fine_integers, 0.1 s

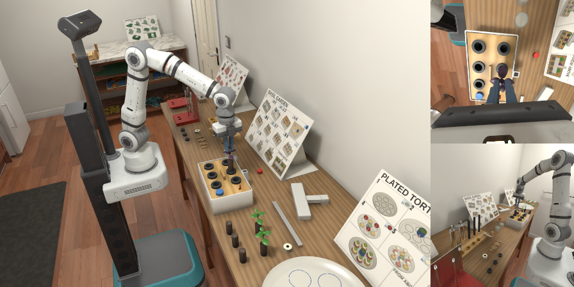R 424 -301 204, 1 -1 -100, 99 11 0, 11. Base. Camera 87 -1404 920, 21 83 -51, 95 -30 -10
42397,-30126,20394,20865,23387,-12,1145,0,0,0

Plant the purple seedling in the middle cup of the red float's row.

42404,-30126,19776,20867,23389,-11,755,4,0,0
